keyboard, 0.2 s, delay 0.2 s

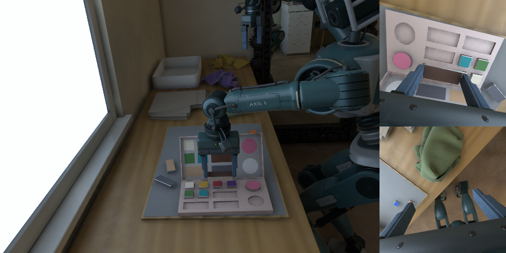R 244 293 1328, 0 100 0, 64 0 77, 110. L 45 516 727, 1 100 -1, -100 1 6, 69. Base. Camera 605, -4 45 89, 100 8 0

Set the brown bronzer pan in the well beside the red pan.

L> d1 f8 s2 x3
